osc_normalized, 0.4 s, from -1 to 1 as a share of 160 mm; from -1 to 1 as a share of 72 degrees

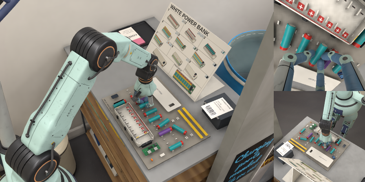R 476 196 37, 0 0 -100, -3 100 0, 14, tips 0 -20 146, 9 9 143, -9 9 142. Base. Camera 40 -531 1062, 32 59 -74, 88 -48 0

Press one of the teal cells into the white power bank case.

[-0.212, 0.054, 0.177, 0.149, 0.004, 0.000, 1.00, 0.000, 0.000, 0.000, 0.000, 0.000, 0.000, 0.000, 0.000, 0.000, 0.000, 0.000, 0.000]
